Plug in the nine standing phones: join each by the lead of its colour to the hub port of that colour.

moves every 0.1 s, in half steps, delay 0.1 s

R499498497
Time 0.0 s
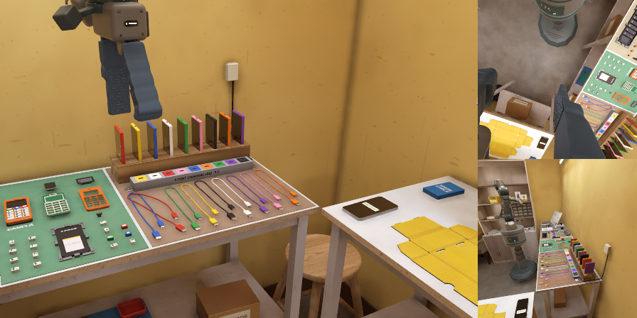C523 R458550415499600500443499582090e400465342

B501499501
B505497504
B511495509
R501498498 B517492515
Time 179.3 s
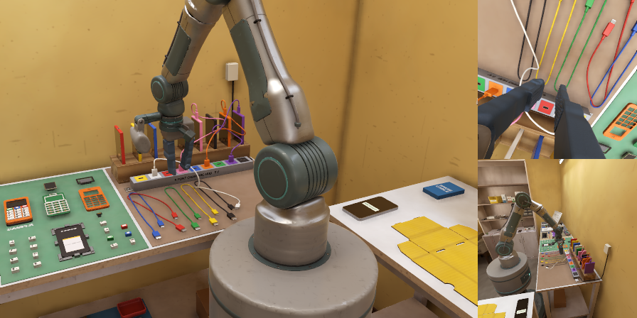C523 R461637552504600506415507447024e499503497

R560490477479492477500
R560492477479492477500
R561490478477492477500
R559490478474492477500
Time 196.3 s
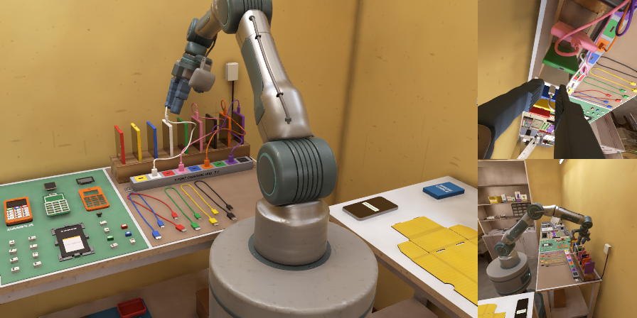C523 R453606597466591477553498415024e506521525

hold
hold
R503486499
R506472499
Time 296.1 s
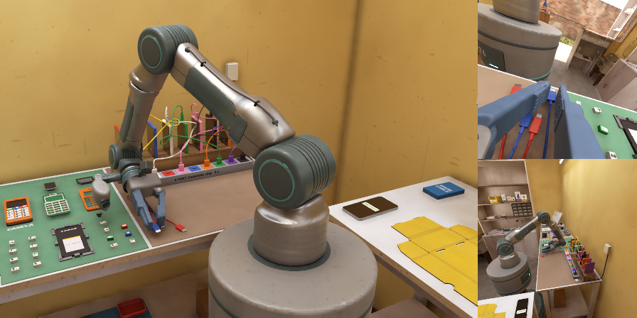C523 R453644493540538416410496456014e466539513

R511472542524508522500
R510474544525508523500
R510474547528508523500
R509474549531508522500
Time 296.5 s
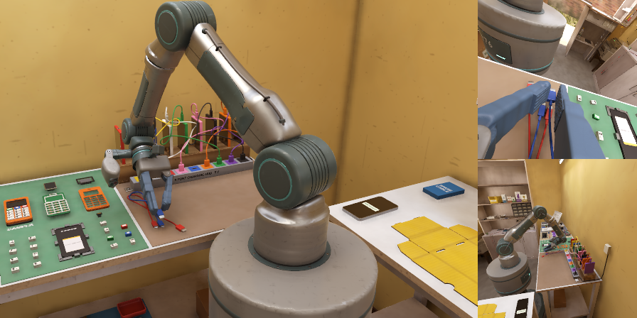C523 R454639503527558423409489460014e477526512

R511474550531508522500
R511476550531506522500
R511478551531506522500
R511480554532506520500
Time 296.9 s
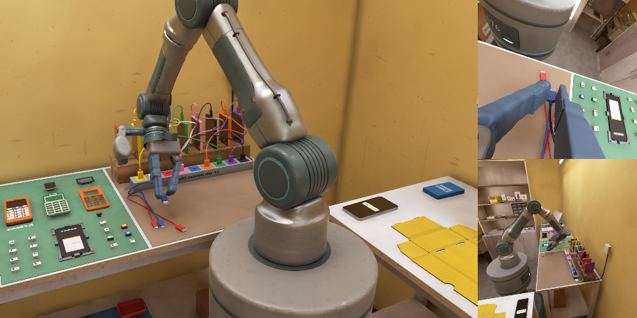C523 R456635513513576436409483461014e488514507

R514484562533506520500
R517488570534506520500
R517492574536506518500
R519494577537504516500
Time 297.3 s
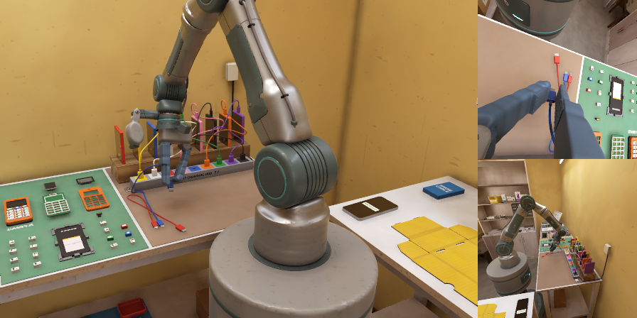C523 R459633527499589455410479461014e498506502

R518496579538504514500
R518494580538504514500
R518494577538502513500
R519494577537502512500
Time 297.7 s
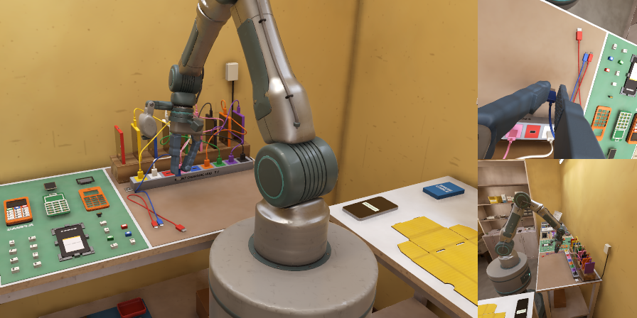C523 R462632544489597479411481458014e505502499

R519494577536502509500
R520492580536502509500
R519494579535500506500
R519496574533500505500
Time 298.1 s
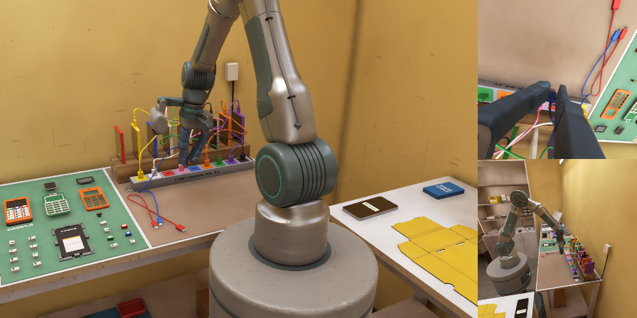C523 R466631560483598503412486455014e509501498

R518504567530498503500
R517512560528498503500
R515522550522498500500
R511526540519498499500
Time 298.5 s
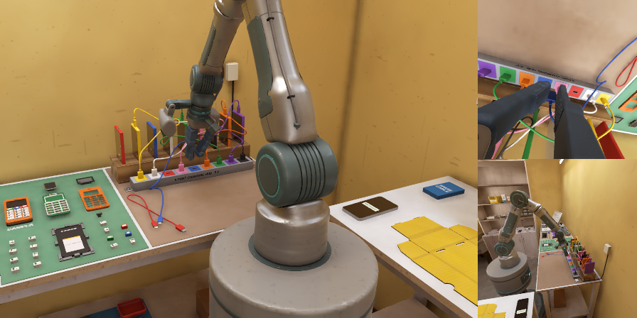C523 R469634573481596521413493452014e509502501

R508522527513498498500
R507512517507498499500
R505504507
R503500502502500501500
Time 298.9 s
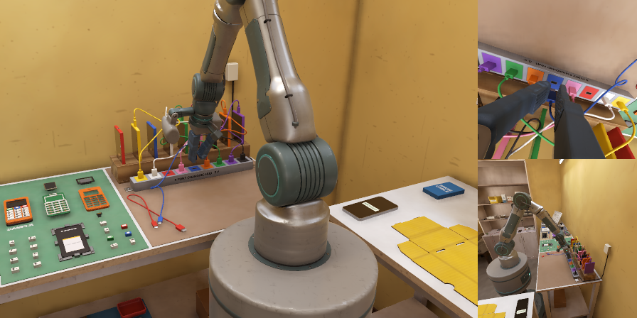C523 R470638577481595526413497451014e509504504

hold
hold
R501496498
R500500496499500502500
R499508493494500506500
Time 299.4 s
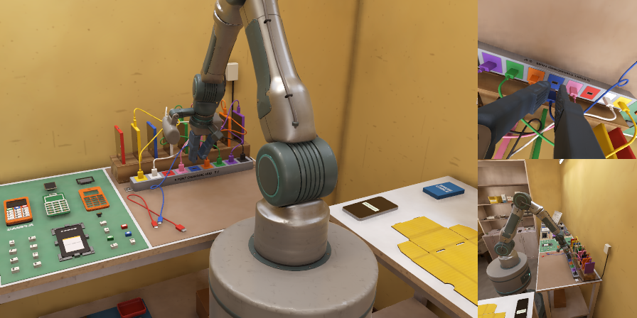C523 R470638577481594527413497451014e509504504

R499516493494502506500
R500518496
R500514496499500502500
R499510497
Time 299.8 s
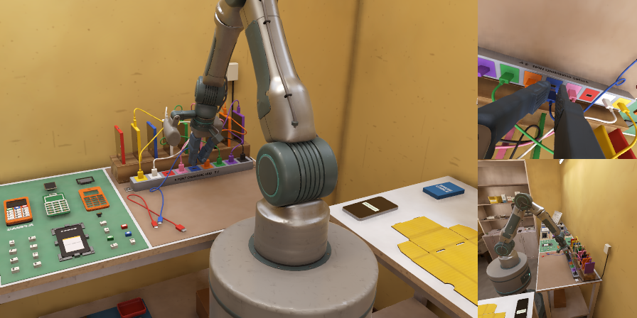C523 R470641576479595524413493451014e508506507

R501506498
R501508498
R503506499
hold
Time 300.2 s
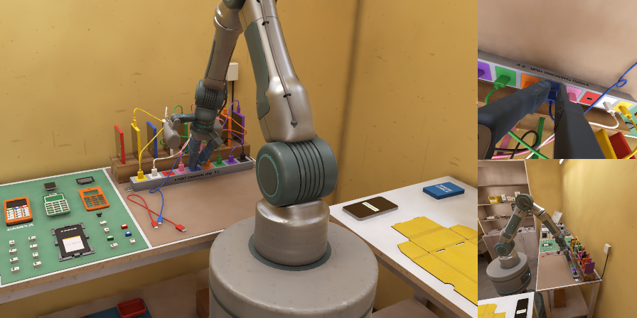C523 R470643576478594525413493451014e508506508

R501504498
hold
hold
R501508498
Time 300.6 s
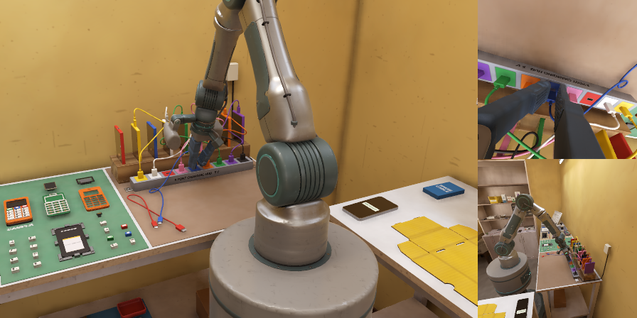C523 R470643577478594524413493451014e508506508

R501512498
R501520498
R501524498
R499524497
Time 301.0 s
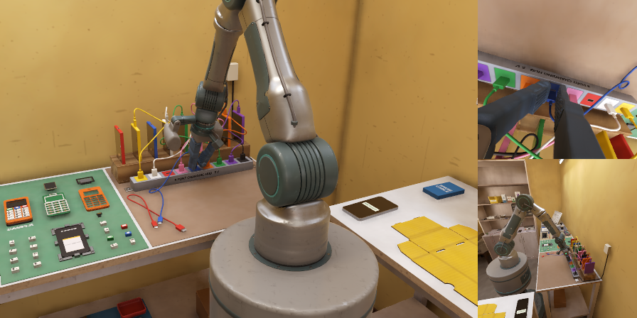C523 R470644577478594525413493451013e507507509

hold
R500508496
R500500496
R500498496
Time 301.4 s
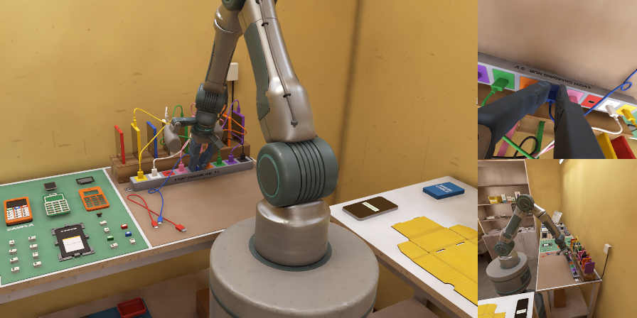C523 R470645577478594525413493451014e507507509

hold
hold
R499498497500500500510
R501498498500500500507
hold
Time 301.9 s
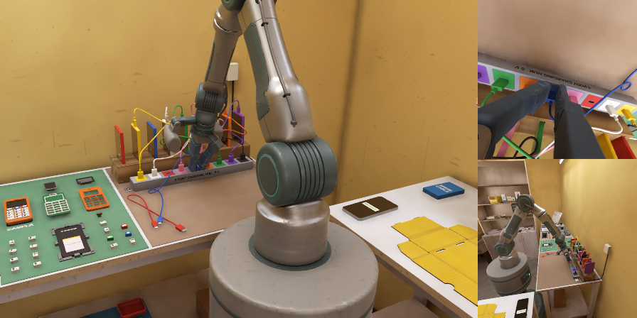C523 R470645577478595525413493452018e507507509

R501498498
R502496496
R506488485
R511480474
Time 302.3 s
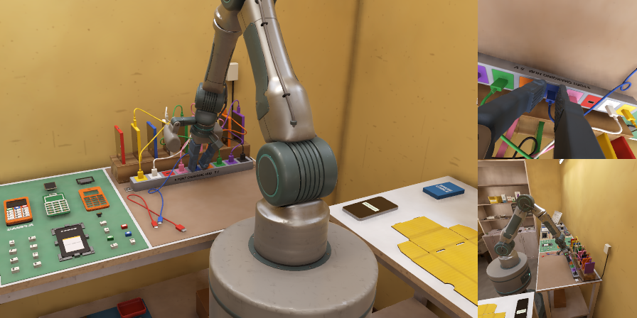C523 R470644576478595524413493451021e508506508

R516472466
R517472464
R513482475
hold
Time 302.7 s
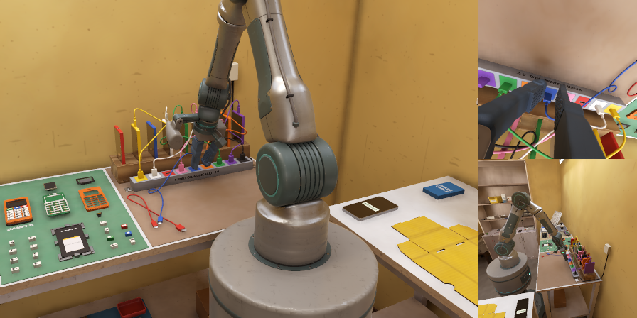C523 R473640569478594525413493451021e510502502

hold
R500498500
hold
hold
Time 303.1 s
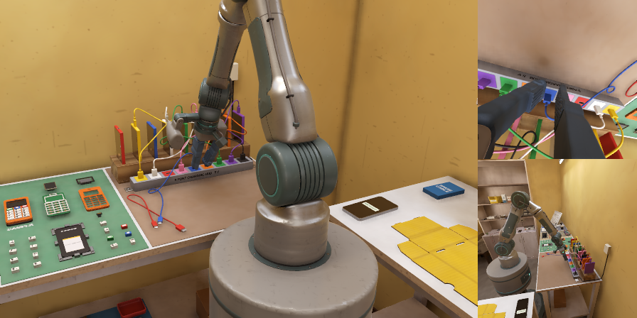C523 R473640570478595524413493451021e510502502

R498496490497500501503
R496496482492502502500
R490496468483504502500
R487496457476504503500
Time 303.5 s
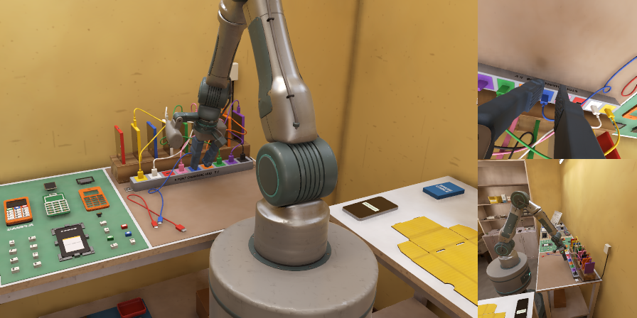C523 R472640566478596519412489453024e510502501

R484496447471506503500
R483496443470506503500
R481496441466506502500
R481496439465506500500
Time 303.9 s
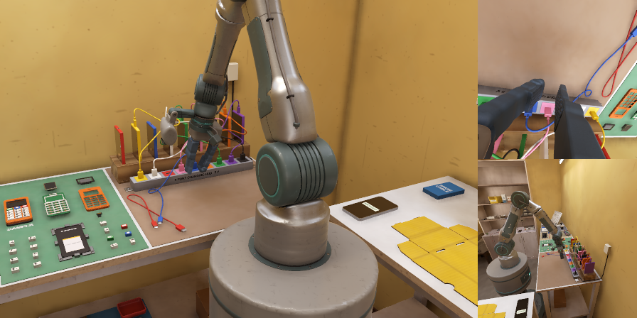C523 R468639555476597500411478460024e509502502

R480496439465504500500
R481496440466504499500
R483494441465504496500
R482494441465504495500
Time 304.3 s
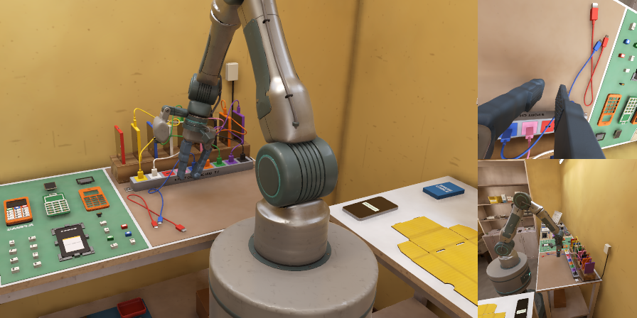C523 R464639544477595478409471470024e506504504

R483494440464502494500
R482494440464502495500
R484492440462500492500
R484492440463500490500
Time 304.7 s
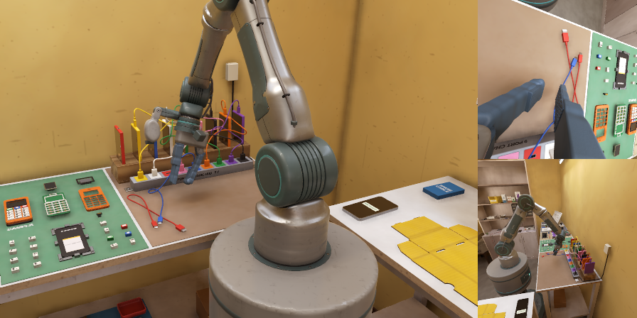C523 R460638532481587455407469478024e502508508

R483492440462498487500
R483492440462498487500
R484494442463496485500
R486494443463496485500
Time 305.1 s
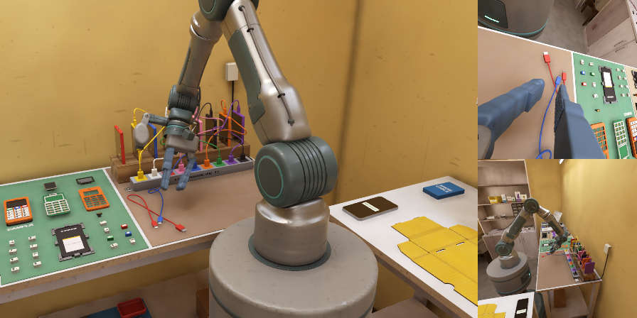C523 R456636520490574434405473484024e495515513

R488500450464496483500
R491508459465496481500
R496518468466498482500
R497524475468498483500
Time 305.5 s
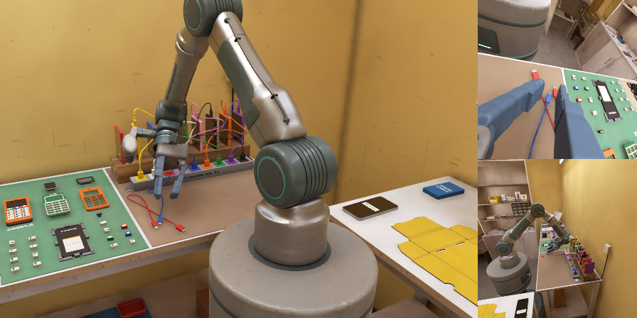C523 R454638512500556417402482487024e486525519

R498526478472498484500
R498524482474498484500
R501518485481498488500
R501510490487498493500
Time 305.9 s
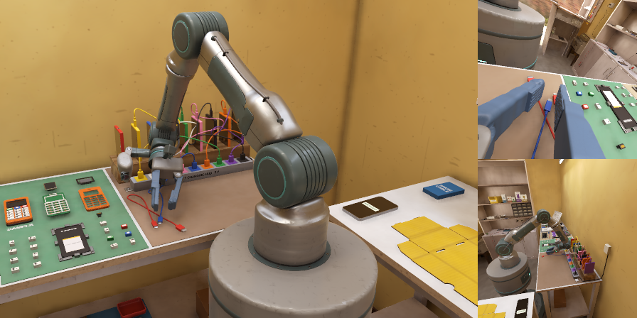C523 R453643508507540409401491488024e480538525

hold
R501500496498500499500
hold
hold
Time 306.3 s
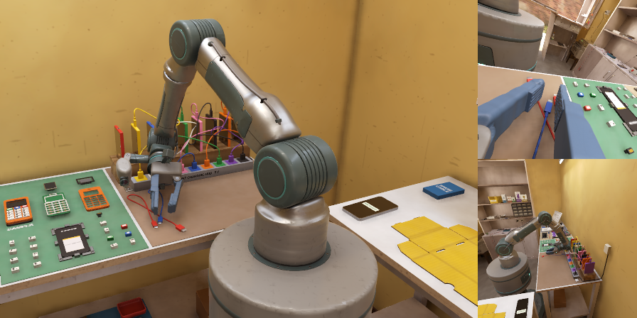C523 R453644508508537408401492488024e479540526

hold
R497508509503504503495
R494520517504508506500
R497524516
R501522504501504503500
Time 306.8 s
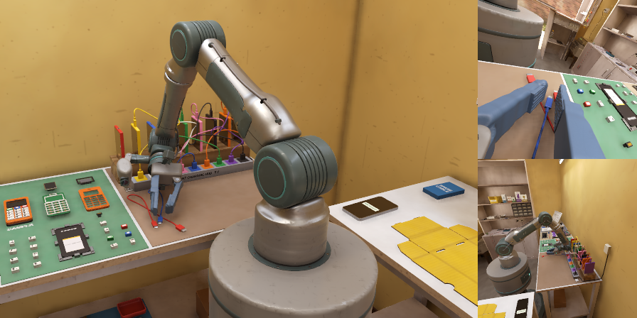C523 R452647510504539408401490491019e480542528

R501514496
R503508492
R503502491
R502500488
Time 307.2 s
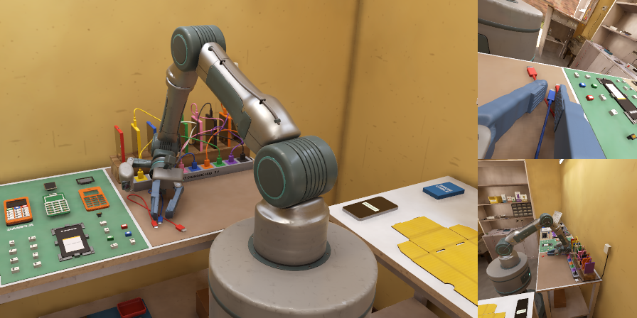C523 R452650510503539408401489492018e479544529

R502502488
hold
R503504492
hold
hold
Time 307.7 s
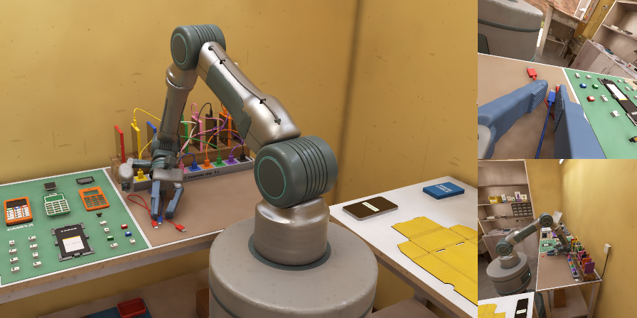C523 R452650509504539408401490492018e479543528

R500502494499500502491
hold
hold
hold
R502502494
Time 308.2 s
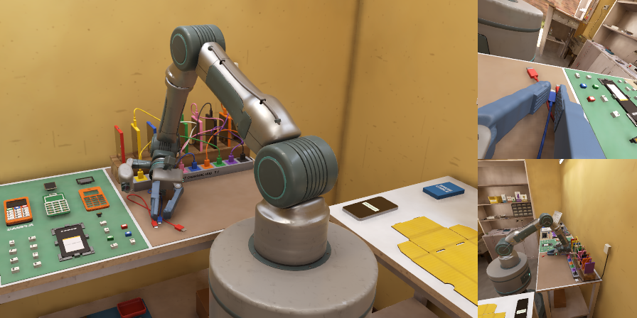C523 R452650509504539408401489492011e479544528

hold
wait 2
R502492494
R502482494
R503464497
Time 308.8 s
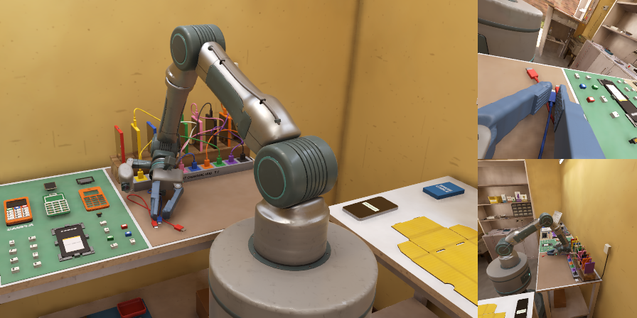C523 R452649508503539408401489492011e479542528

R503456499
R503468499
R503486499
hold
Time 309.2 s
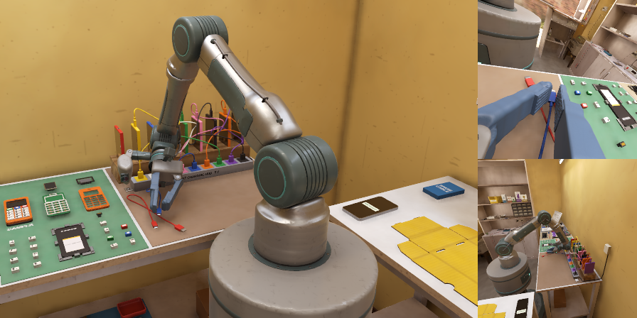C523 R452643508503539408401489492011e481538526

hold
hold
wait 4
R502492501501500503497
R500484506504498508497
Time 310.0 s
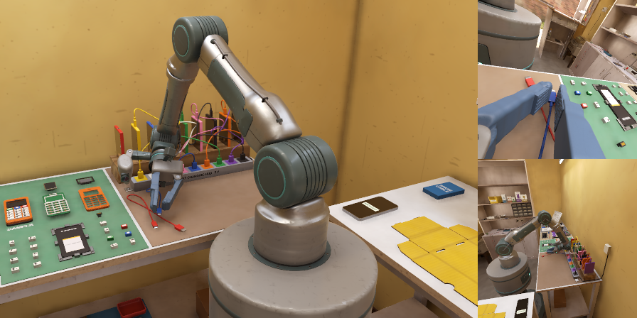C523 R452643509503539408401489492011e481538526

R497476516507496515504
R495470524511492521500
R493468530514488528500
R491466534516486534500
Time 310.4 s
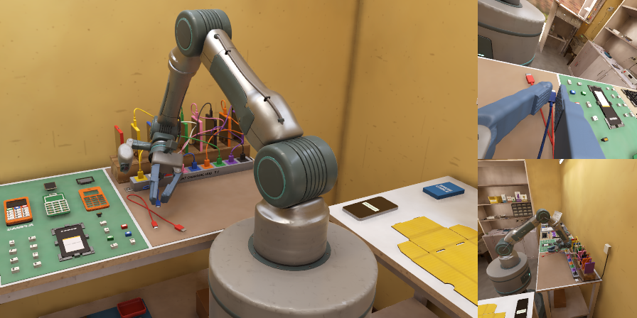C523 R451638513502546411404476485011e483533523

R489466536516486534500
R489466537517486533500
R488466538518486531500
R489466537517484531500
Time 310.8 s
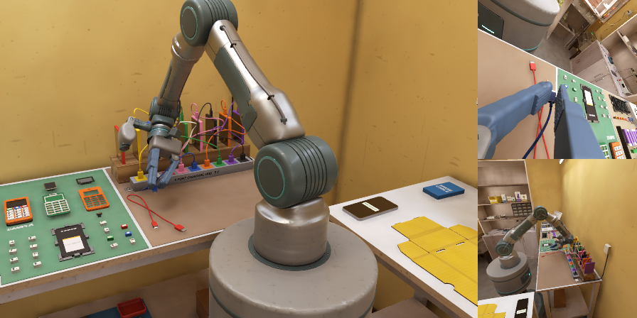C523 R448631521498556417414457472011e487526520

R491466537518482530500
R490466538519482531500
R490464539519482531500
R490464537517482530500
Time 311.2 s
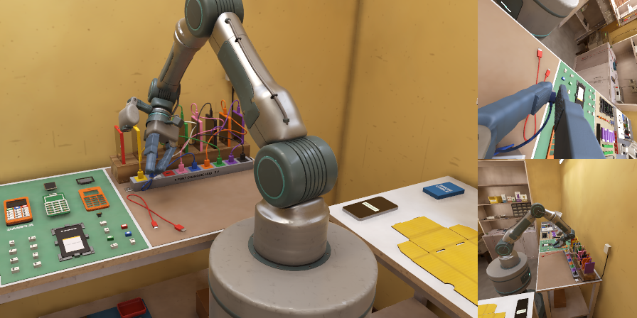C523 R446625529495566425430444456011e490521517

R491466536518482529500
R490466537518480529500
R489464537518480527500
R489466538519478526500
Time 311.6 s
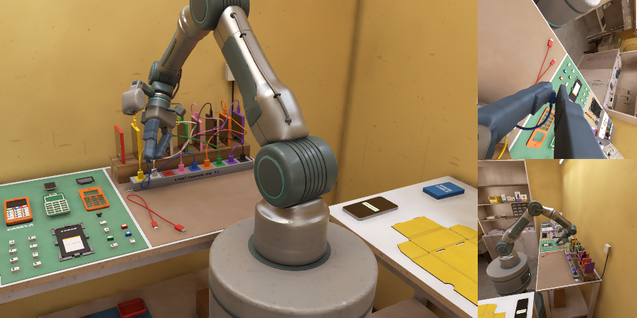C523 R443618537491573433449438440011e493517515

R491466540520478526500
R493468543521478526500
R495468545521478524500
R496470548522478524500
